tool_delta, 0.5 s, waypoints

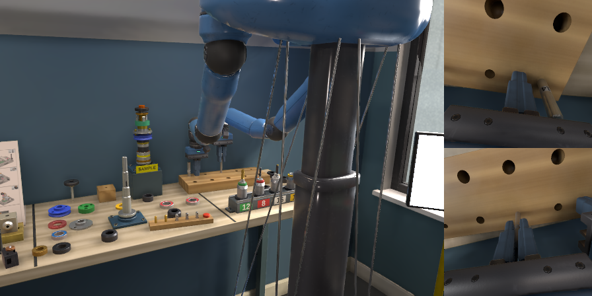R 5 439 1593, 1 100 -1, -92 1 -39, 9. L -108 494 1545, 0 100 0, -92 0 -39, 0. Base. Camera 548, 0 24 97, 100 -2 0

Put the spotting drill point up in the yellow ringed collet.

R497501493500499500491 L503501516500500500500 B500500500
